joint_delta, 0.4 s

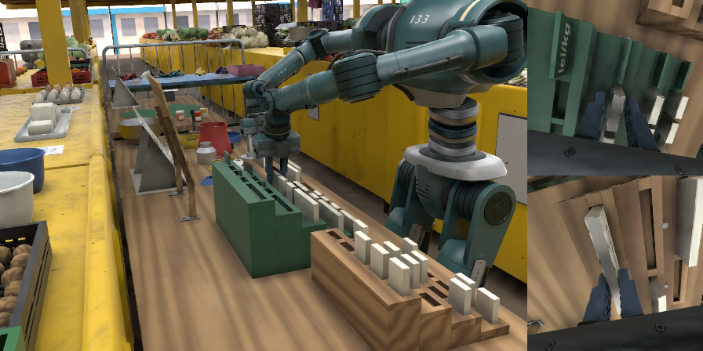R joints 75 83 -100 102 -87 63 -74, 366 -421 111, 0 17 -99, -100 0 0, 11. L joints 81 0 -103 79 -95 66 -10, 422 -109 128, 0 -17 -99, -100 0 0, 25. Torso joints 487. Base. Camera 822 1102 516, -28 -92 -29, -95 30 -5

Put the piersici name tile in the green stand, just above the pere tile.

R511509510511502520504489 L517504504513512506505501
